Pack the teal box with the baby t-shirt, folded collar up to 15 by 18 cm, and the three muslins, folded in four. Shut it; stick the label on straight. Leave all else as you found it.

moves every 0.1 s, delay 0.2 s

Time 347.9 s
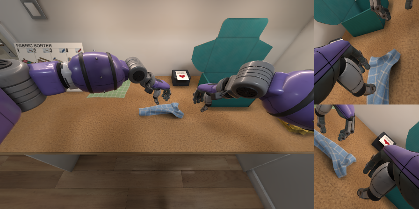C546 R547585332499600502475498597036t515522624i521573625m504572625r487573622e615544264 L505593348502600502419503441036t515479624i521428625m504428625r488428622e421533296 E500546

R489507503 L475501497500483500500
R490507503500502500500 L475501497500483500500
R489507503500502500500 L475501497500483500500e485497491
R490507504 L475501497499483500500
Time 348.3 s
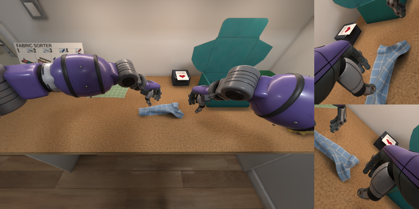C546 R542588333499600502477498597036t515522624i521573625m504572625r487573622e612547267 L495593347502600502436502423036t515479624i521428625m504428625r488428622e413532292 E500546

R490507504500501500500 L475501497499484500500
R489507504500502500500 L475502497500483501500
R489507504500502500500 L475503497500483501500
R490507504500502500500e492502508 L476503497500484500500
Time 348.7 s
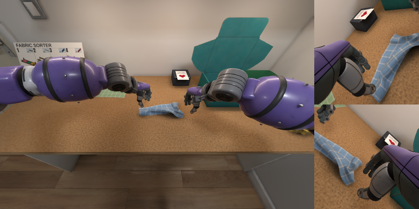C546 R538591335499600502479498598036t515522624i521573625m504572625r487573622e608550271 L484593345502600501457502410036t515479624i521428625m504428625r488428622e406532288 E500546

R493505503 L480502498500487500500
R494503503 L486502499500491500500
R497503501500501500500 L493502499
hold
